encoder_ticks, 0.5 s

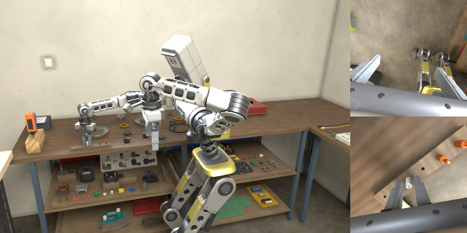R joints 81 37 -84 49 -96 85 128, 582 -348 38, 0 0 -100, -90 44 0, 22. L joints 1 124 25 106 131 -101 28, 321 346 344, 0 0 -100, 0 -100 0, 110. Torso joints 377. Base. Camera 488 1279 789, -24 -90 -35, -97 26 1
2967,2470,1087,2602,961,3017,3502,22,2054,3458,2337,3257,3533,897,2368,110,377,0,0,2048

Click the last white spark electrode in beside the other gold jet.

2966,2469,1087,2601,961,3015,3496,0,2054,3458,2337,3257,3533,898,2368,110,377,0,0,2048
